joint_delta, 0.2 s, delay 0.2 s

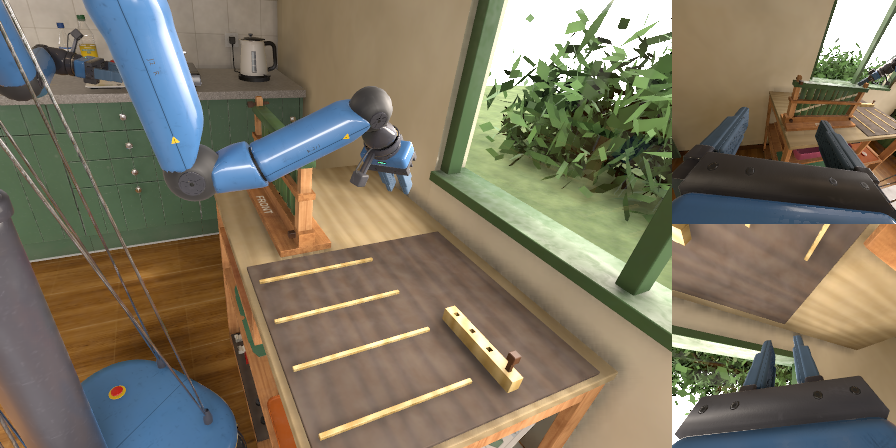R joints 50 4 112 18 -86 -43, 438 -535 237, 56 -18 -81, 10 98 -14, 28. L joints 50 25 71 83 -107 94, 527 418 319, 54 -83 -14, -84 -55 0, 94. Torso joints 804. Base. Camera -319 -737 589, 78 35 -52, 45 -89 7

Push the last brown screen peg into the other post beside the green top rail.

R606531403519566474500 B500500500
